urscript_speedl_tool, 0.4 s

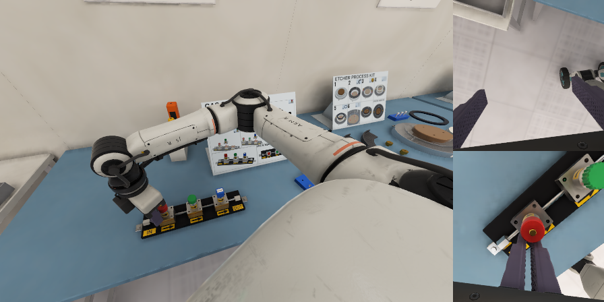R -210 451 205, 0 100 0, 83 0 -55, 8. L -547 161 -220, 0 100 0, 75 0 66, 128. Base. Head -41 41. Camera 1370, 0 66 75, 100 0 0

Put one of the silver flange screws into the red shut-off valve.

speedl(in_tool([0.000, 0.000, 0.002, 0.00, 0.00, 0.00]), a=5) # right
rq_move(217) # right
speedl(in_tool([0.000, 0.000, 0.000, 0.00, 0.00, 0.00]), a=5) # left
rq_move(0) # left
set_base([0.000, 0.000, 0.000])
set_head([0.00, 0.00])
